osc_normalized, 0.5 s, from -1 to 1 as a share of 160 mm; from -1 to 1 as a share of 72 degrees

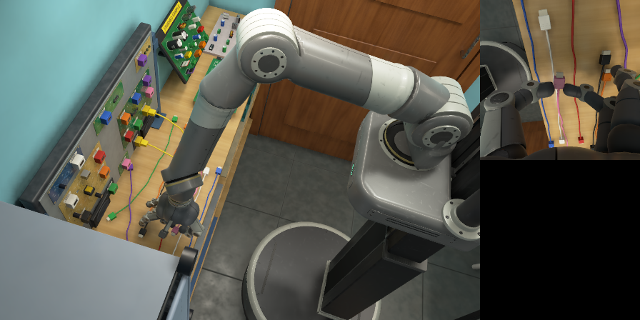R 549 210 853, 5 4 -100, 99 -11 5, 13, tips 0 -21 158, 30 95 176, 0 15 159, -30 108 170. Base. Camera 342 651 1946, 8 -56 -83, -95 -31 11

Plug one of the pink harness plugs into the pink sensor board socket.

[0.166, 0.073, 0.360, 0.149, -0.195, -0.332, 1.00, 0.000, 0.000, 0.000, 0.000, 0.000, 0.000, 0.000, 0.000, 0.000, 0.000, 0.000, 0.000, 0.000, 0.000, 0.000]
